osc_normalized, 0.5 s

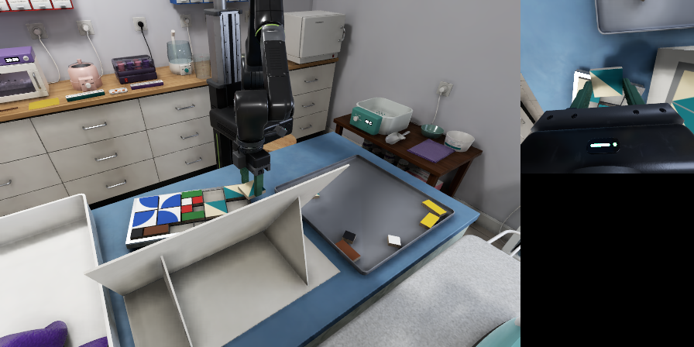R 465 -342 66, 0 1 -100, 99 -10 0, 56. Base. Camera 944 -711 541, -62 52 -58, 64 77 1

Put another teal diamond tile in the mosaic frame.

[-0.404, -0.432, -0.071, 0.003, 0.004, -0.478, 0.15, 0.000, 0.000, 0.000]
